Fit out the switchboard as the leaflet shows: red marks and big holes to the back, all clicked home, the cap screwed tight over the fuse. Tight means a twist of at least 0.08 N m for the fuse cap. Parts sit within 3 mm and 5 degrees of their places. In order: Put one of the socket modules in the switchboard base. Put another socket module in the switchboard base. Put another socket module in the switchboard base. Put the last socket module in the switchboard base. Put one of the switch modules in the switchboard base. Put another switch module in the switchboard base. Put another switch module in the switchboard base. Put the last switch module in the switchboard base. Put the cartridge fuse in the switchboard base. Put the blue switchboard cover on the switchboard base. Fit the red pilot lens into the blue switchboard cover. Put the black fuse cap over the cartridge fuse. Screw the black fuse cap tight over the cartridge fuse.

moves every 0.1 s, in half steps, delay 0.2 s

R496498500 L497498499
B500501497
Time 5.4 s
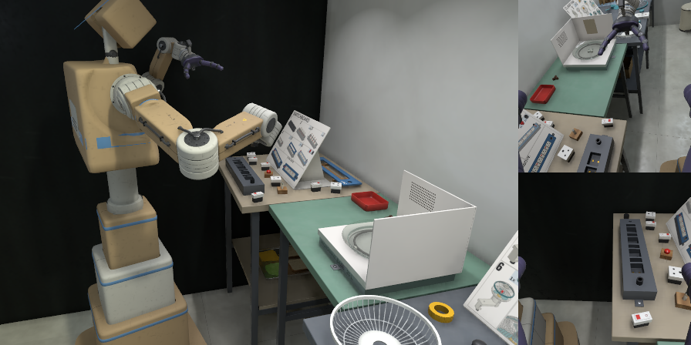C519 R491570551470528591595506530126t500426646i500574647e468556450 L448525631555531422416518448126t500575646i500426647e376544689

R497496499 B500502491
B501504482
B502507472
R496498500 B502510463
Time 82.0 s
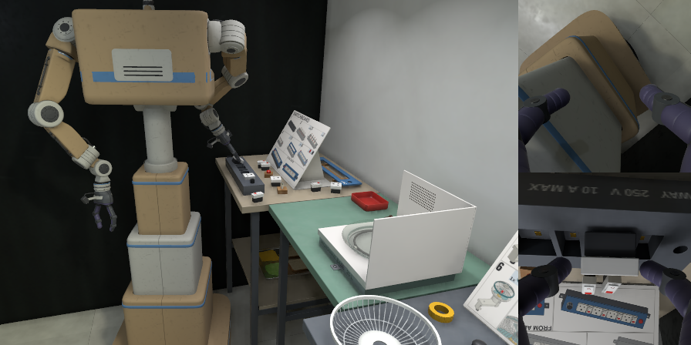C519 R477626672549586516471499596058t500464646i500538647e479528660 L352670576502598482415511552058t500538646i500463647e321556564

R504500500489500539500
R504500500489500539500
R505500501489500539500
R505500501489500539500
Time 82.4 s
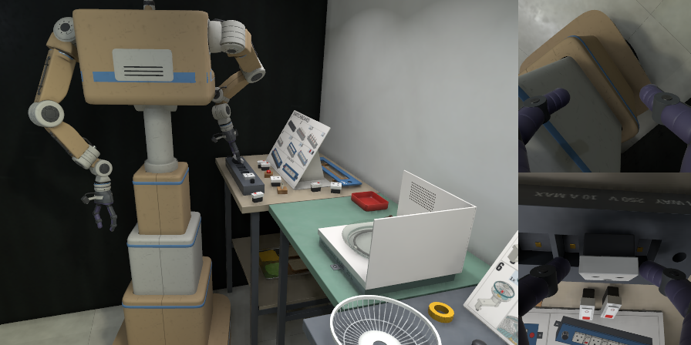C519 R478627672526596509471499596057t500463646i500537647e498523660 L353670576502598482415511552058t500538646i500463647e321556564

R505500501489500539500
R504500500489498539500e555490471
R505500501489498539500
R505502501489500539500
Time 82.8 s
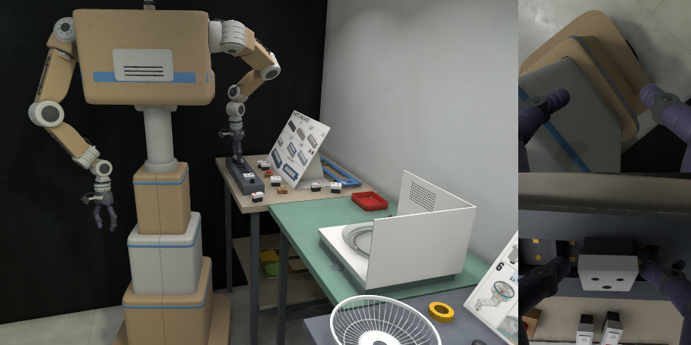C519 R478628672499600500472499596057t500463646i500537647e514520654 L353670576502598482415511552058t500538646i500463647e320556564

R505502501489500539500
R504502500489498539500
R504502500489500539500
R504502500488500538500
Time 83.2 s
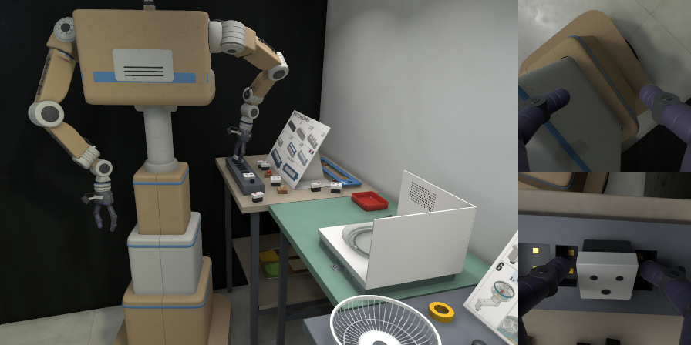C519 R479629673472596492471499596058t500463646i500537647e521520649 L353670576502598482415511552058t500538646i500463647e320556564

R503504498488500535500
R502502499491500531500
R500500500494500525500
R499498498497500514500
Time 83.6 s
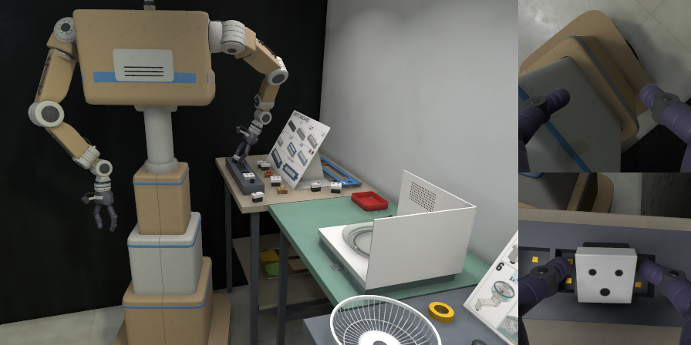C519 R479629673448584484471500596058t500463646i500537647e519525648 L353670576502598482415511552058t500538646i500463647e320556564

R498498497499500505500
hold
hold
hold
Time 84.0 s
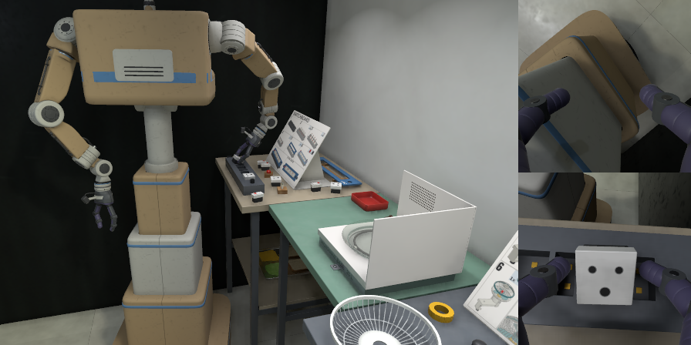C519 R479630673438576482471500596058t500463646i500537647e515529648 L353670576502598482415511552058t500538646i500463647e320556564

hold
R501498497
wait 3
R503500501
R505502501500498500500
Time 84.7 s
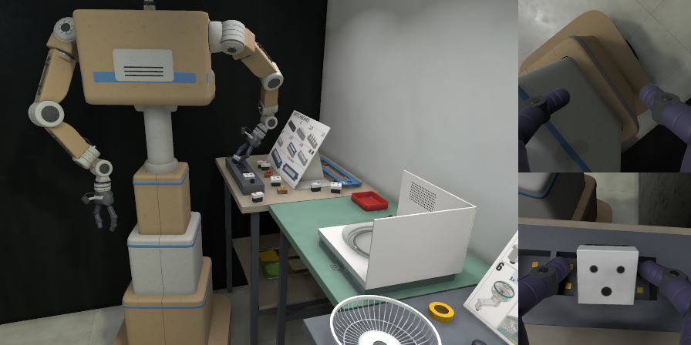C519 R479630673438576482471500596058t500463646i500537647e515529648 L353670576502598482415511552058t500538646i500463647e320556564

R503502501
hold
R499498498
hold
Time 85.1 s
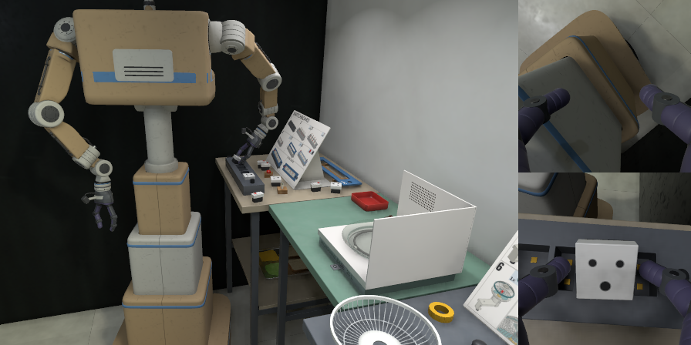C519 R480630673438576481470500595058t500463646i500537647e513530648 L353670576502598482415511552058t500538646i500463647e320556564

Rt500505500i500495500
hold
Rt500505500i500495500
Rt500505500i500495500
Rt500505500i500495500
Rt500505500i500495500
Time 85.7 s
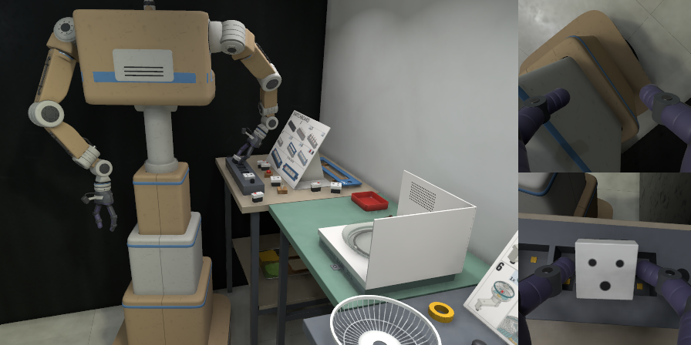C519 R480631673438576481470500595049t500468646i500533647e513530648 L353670576502598482415511552058t500538646i500463647e320556564

Rt500502500i500495500
Rt500508498i500489497
Rt500523492i500468488
Rt500536483i500452473
Rt500538480i500448468
Rt500539480i500447467
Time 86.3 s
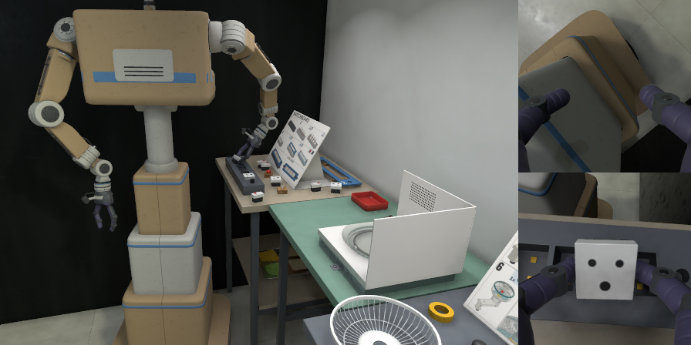C519 R480631673438576481470500595039t500473646i500528646e513530648 L353670576502598482415511552058t500538646i500463647e320556564

Rt500538480
hold
hold
R500494500493498497500
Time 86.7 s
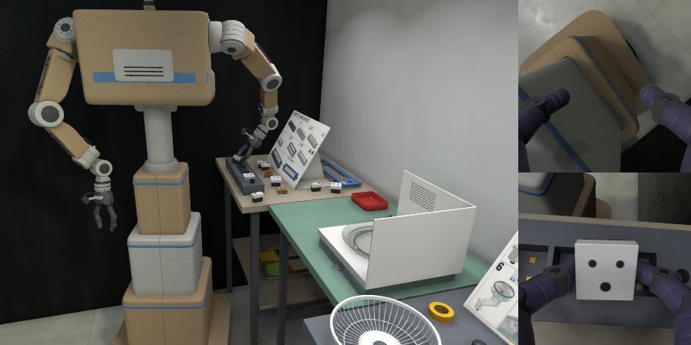C519 R480631673438576482471499596038t500474646i500528646e513530648 L353670576502598482415511552058t500538646i500463647e320556564

R500492500488498496500
R500490500485498495500
R498488501485500495500
R498486501484500496500
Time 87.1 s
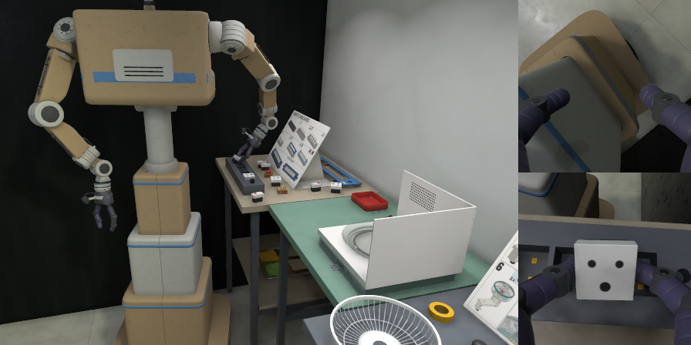C519 R480631673439576479470502596038t500474646i500528646e512531649 L353670576502598482415511552058t500538646i500463647e320556564

R499484503484500496500
R498482501
hold
R499482498499500498500
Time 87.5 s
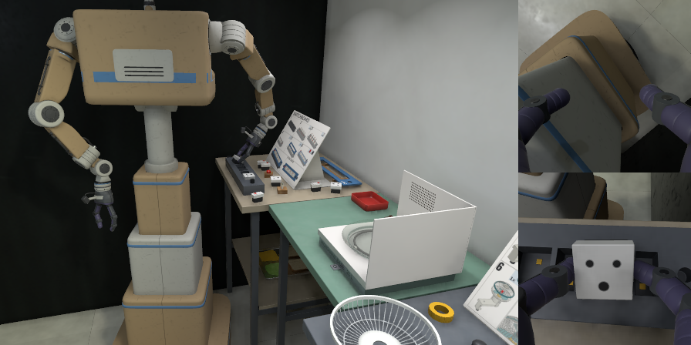C519 R480630673440576474470509595039t500473646i500528647e506532651 L353670576502598482415511552058t500538646i500463647e320556564

R499478498504500500500
R499478498504500502500
hold
hold
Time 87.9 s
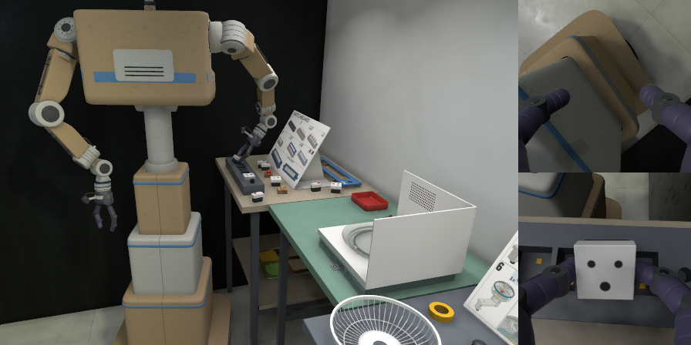C519 R480630673440577477471506595039t500474646i500529647e509531650 L353670576502598482415511552058t500538646i500463647e320556564

R497488499500500500500t500530487i500455478
R499494498t500511497i500483496
R501496497t500499500i500501500
R499496498t500497500i500504500
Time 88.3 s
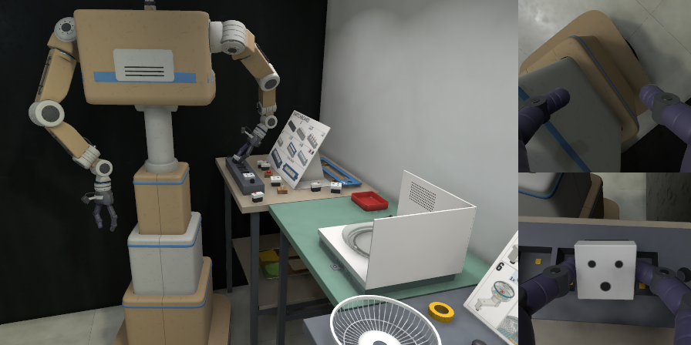C519 R480630673440577478471505596039t500474646i500529647e511530650 L353670576502598482415511552058t500538646i500463647e320556564

R495494496501498497500t500495500i500505500
R491494496503498498500t500493500i500506500
R489494493506498499500t500494500i500503500
R486494492506498499500t500497500i500501499
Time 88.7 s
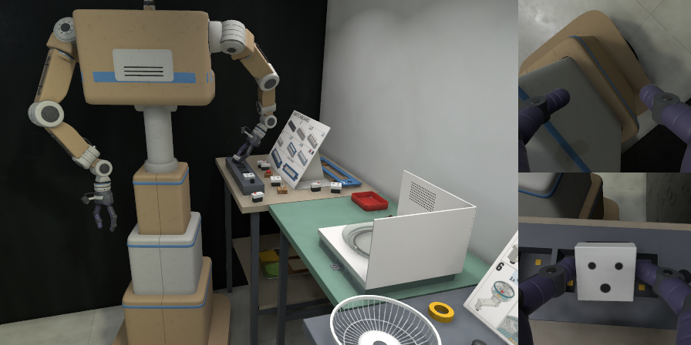C519 R480630673440577478470505595047t500470646i500533647e511530650 L353670576502598482415511552058t500538646i500463647e320556564

R487492494506500499500i500499499
R488492496504500500500
R494496494
R496496498502500499500
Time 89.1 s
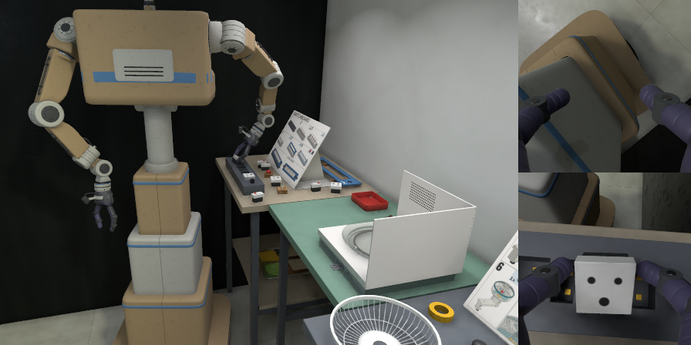C519 R477629672441579481470501595053t500465646i500534647e515528649 L353670576502598482415511552058t500538646i500463647e320556564

hold
hold
Rt500505500i500495500
hold
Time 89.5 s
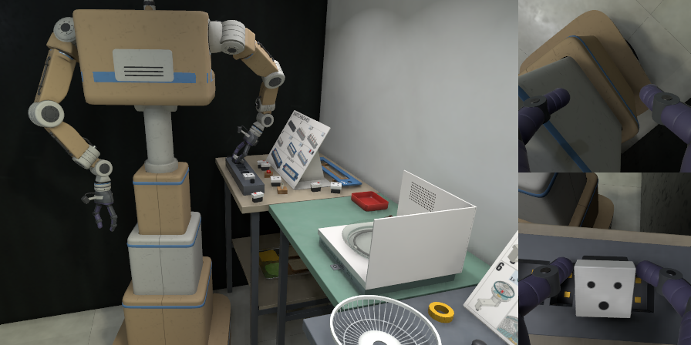C519 R477629672442579481470500595052t500465646i500534646e517527648 L353670576502598482415511552058t500538646i500463647e320556564

Rt500505500
Rt500505500i500495500
Rt500505500i500495500
Rt500501500i500495500
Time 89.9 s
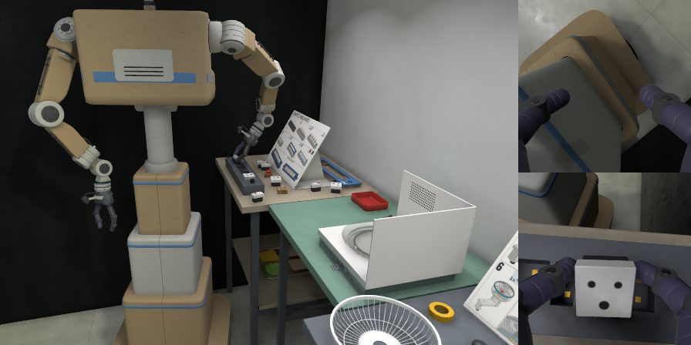C519 R477629672442579481470500595043t500470646i500530646e517527648 L353670576502598482415511552058t500538646i500463647e320556564

Rt500508498i500489497
R499498498t500522492i500468487
Rt500536483i500452473
Rt500538480i500449468
Rt500538480i500449468
hold
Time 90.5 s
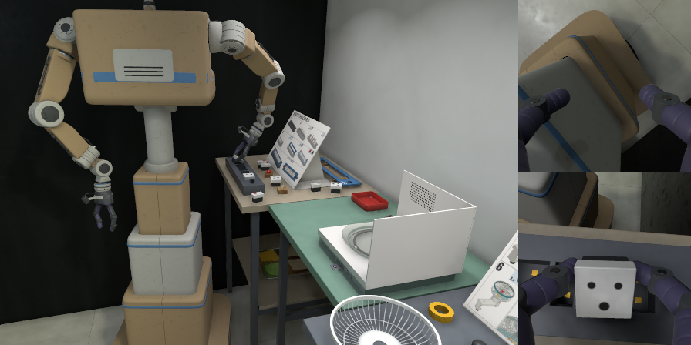C519 R477629672442579481469500595035t500474645i500526646e516528648 L353670576502598482415511552058t500538646i500463647e320556564

hold
R502492499498498501500t500537481
R504490500499498503500
R504488500499498503500
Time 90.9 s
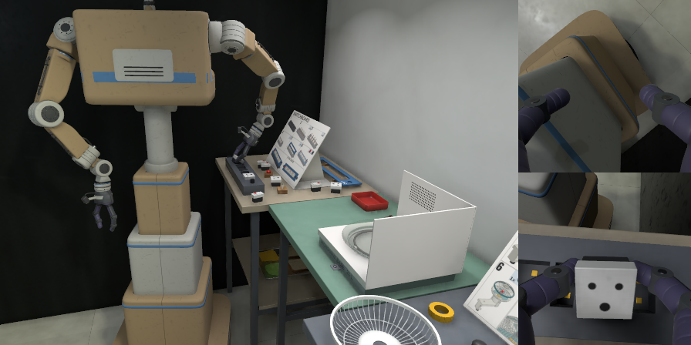C519 R476629672441579482470500595034t500475645i500526646e517528648 L353670576502598482415511552058t500538646i500463647e320556564

R505486501499498503500
R507486500498496504500
R508484502
R510482501
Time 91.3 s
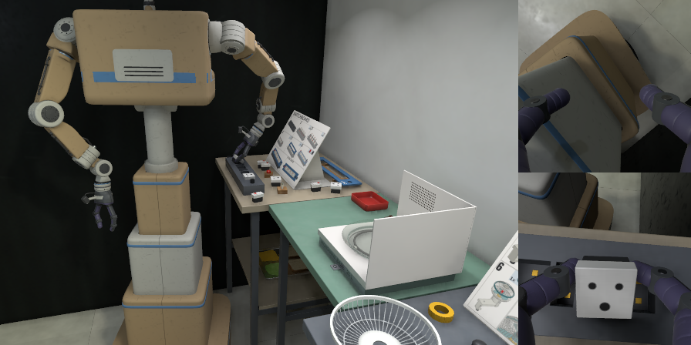C519 R477629672440578481469499595034t500475645i500526646e516528648 L353670576502598482415511552058t500538646i500463647e320556564

R511482503499498503500
R512480504
R514480503499496503500
R515478505
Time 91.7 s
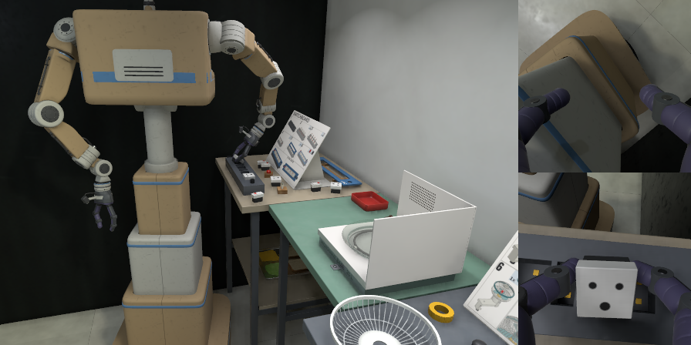C519 R477629672438576480468500595035t500475645i500526646e515529648 L352670576502598482415511552058t500538646i500463647e320556564

R516478504499498503500
R518476506499498503500
R519476505
R520476506499496503500
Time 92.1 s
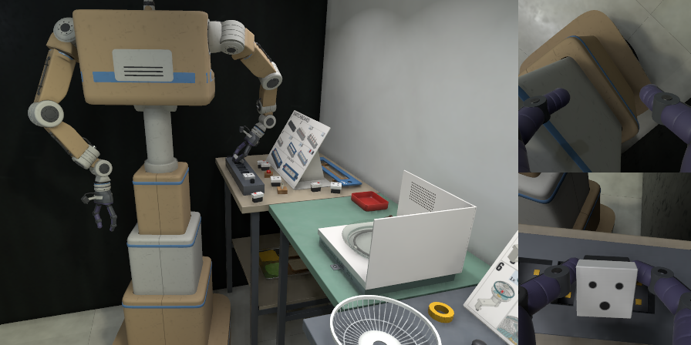C519 R477628672437575479467500595035t500475646i500527646e514529648 L352670576502598482415511552058t500538646i500463647e320556564

hold
hold
R497496499
hold
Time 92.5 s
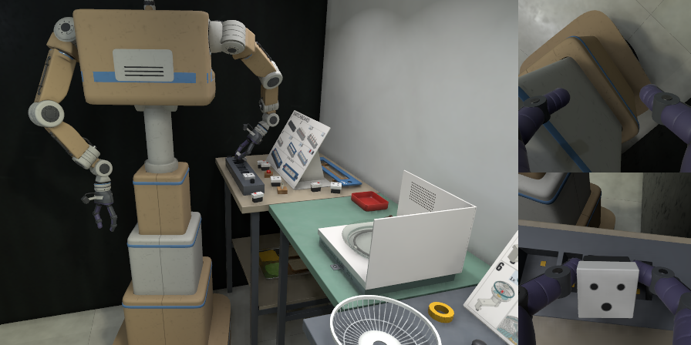C519 R480626673436574478466499594034t500476645i500527646e513528649 L353670575502598482415511552058t500538646i500463647e320556564

hold
R497488499
R496480500502500496500
R491482505505502485500
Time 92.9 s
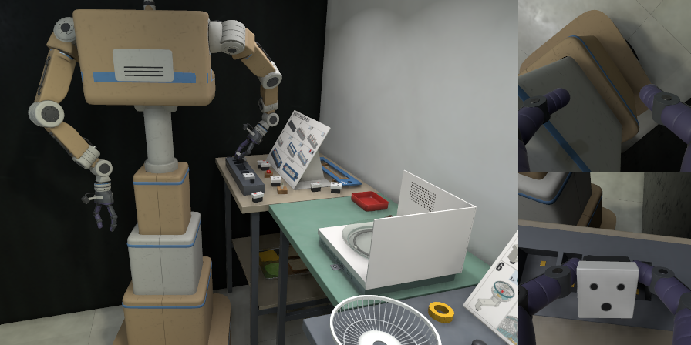C519 R480626673436574477466500594034t500476645i500527646e513528650 L353670576502598482415511552058t500538646i500463647e320556564

R488490512508504474500
R483494518511504468500
R481498519512504465500e506472510
R478498522513504464500
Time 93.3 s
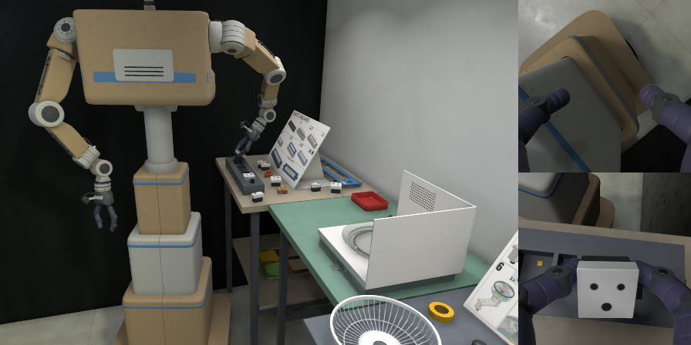C519 R479623675443580480467500594034t500476645i500527646e518523649 L353670576502598482415511552058t500538646i500463647e320556564

R478500522513504464500
R479500520514504461500
R481502519514506461500
R481504519512506462500
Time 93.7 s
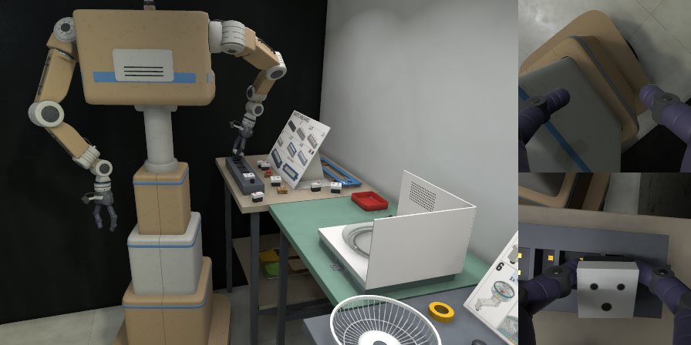C519 R476624680465593489470499595034t500476645i500527646e518519652 L353670576502598482415511552058t500538646i500463647e320556564

R481504519512504465500
R487506513509502476500
R491508505506502487500
R497506499
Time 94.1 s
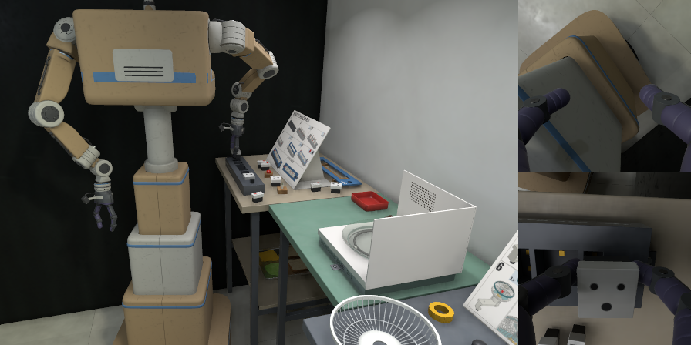C519 R473626684490600499473498596034t500476645i500527646e509519657 L353670576502598482415511552058t500538646i500463647e320556564

hold
hold
hold
R499502498
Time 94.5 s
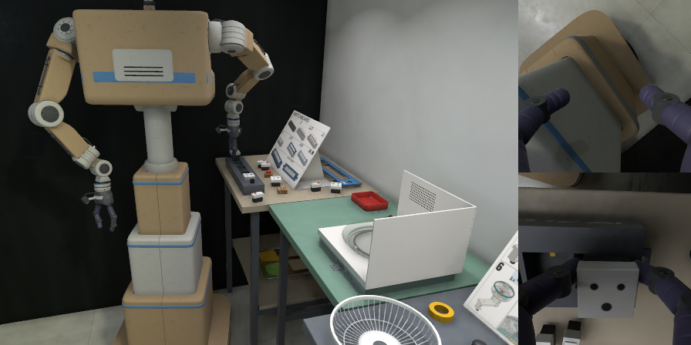C519 R472627685496600502474497596034t500476645i500527646e505520658 L353670576502598482415511552058t500538646i500463647e320556564

R499506498
R498508497
R501506497
R501502497
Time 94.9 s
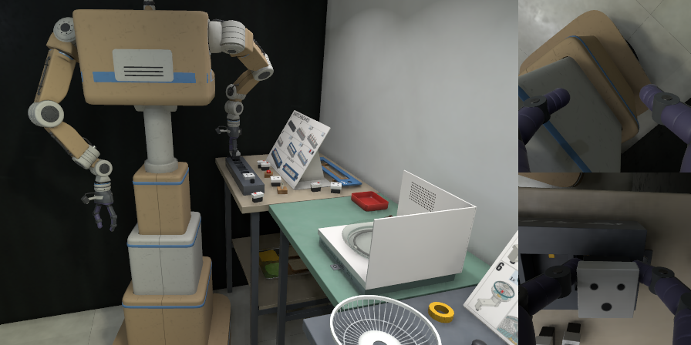C519 R472628685496600501474498596034t500476645i500527646e505521658 L353670576502598482415511552058t500538646i500463647e320556564

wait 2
Rt500519493i500469488
Rt500500501i500499500
Rt500498500i500502500
Rt500496500i500504500
Rt500490500i500509500
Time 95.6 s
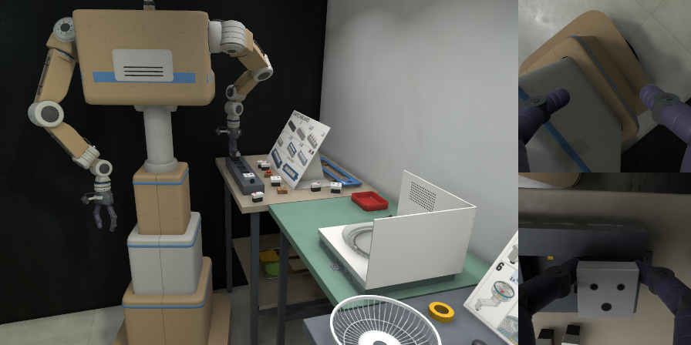C519 R472629685496600502474497596036t500475645i500527646e505521658 L352670576502598482415511552058t500538646i500463647e320556564

Rt500488500i500510500
Rt500491500i500506500
Rt500496500
hold
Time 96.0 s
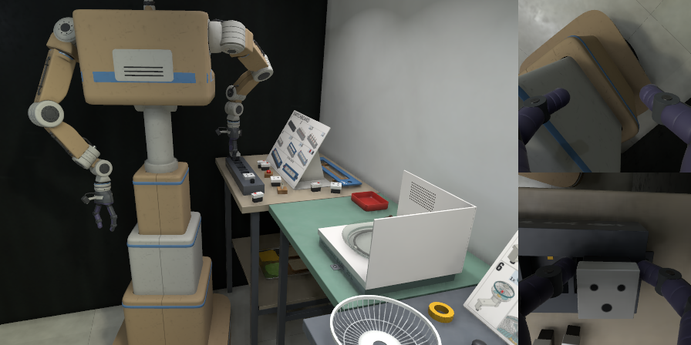C519 R472629685496600502474497596052t500466646i500535646e504522658 L353670576502598482415511552058t500538646i500463647e320556564

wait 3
R502494499498500504500
R503492501497500511500
R505492501494500520500
R509490499490498527500
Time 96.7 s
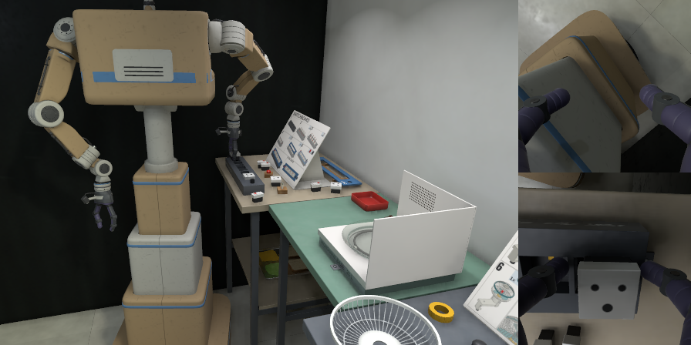C519 R472629685495600501474498596059t500462645i500537646e505521658 L352670576502598482415511552058t500538646i500463647e320556564

R511488503489498532500
R511488503490500534500
R509488504490500534500
R509488504490500534500
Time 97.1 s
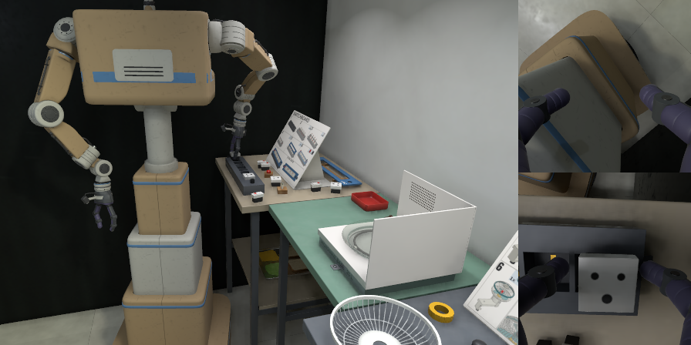C519 R473627686478597495473499596059t500462645i500537646e510521656 L353670576502598482415511552058t500538646i500463647e320556564

R508490502491500531500
R507492500492500526500
R504492500496498516500
hold
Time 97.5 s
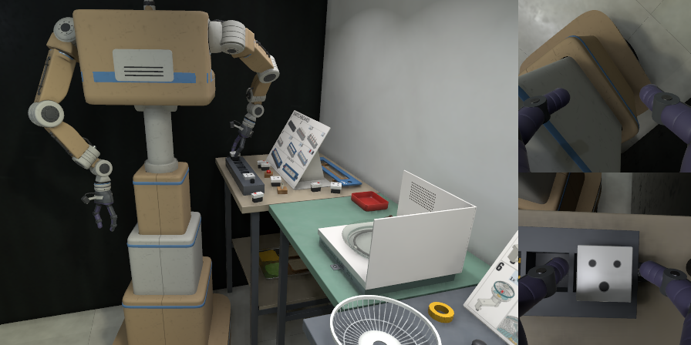C519 R474625686455589488474500596059t500462645i500537646e511523654 L353670576502598482415511552058t500538646i500463647e320556564

hold
R498498497
hold
Rt500505500i500495500
hold
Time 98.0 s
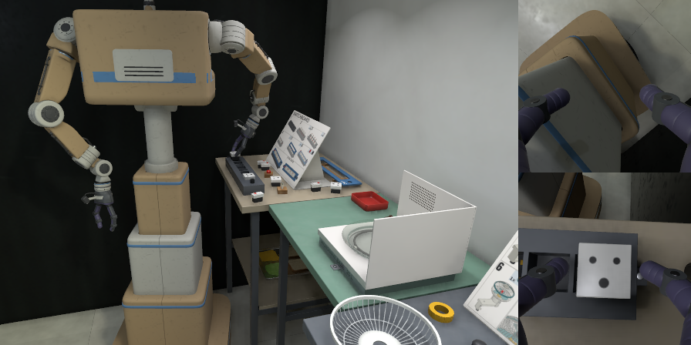C519 R475625687449585486473500596059t500462645i500537646e509525654 L353670576502598482415511552058t500538646i500463647e320556564

Ri500495500
Rt500504500i500495500
Rt500504500i500495500
Rt500504500i500495500
